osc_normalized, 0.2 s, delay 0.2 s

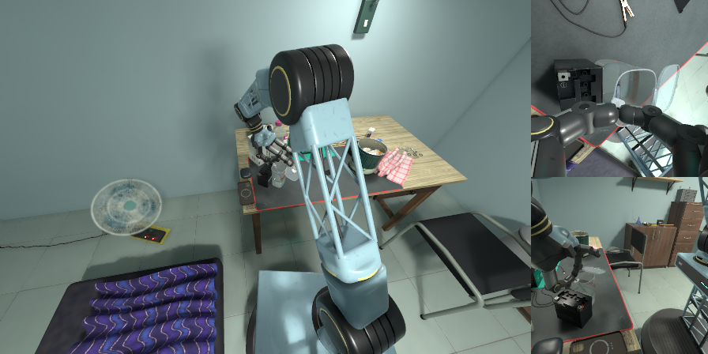R 664 188 892, -19 -43 -88, -37 -80 47, 0, tips 0 -13 157, 30 108 169, 0 8 160, -30 108 169. Base. Head 2 48. Camera 19 206 1496, 67 2 -74, 3 -100 0

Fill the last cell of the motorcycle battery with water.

[0.010, 0.019, 0.030, 0.000, 0.000, 0.000, 1.00, 0.000, 0.000, 0.000, 0.000, 0.000, 0.000, 0.000, 0.000, 0.000, 0.000, 0.000, 0.000, 0.000, 0.000, 0.000, 0.000, 0.000]
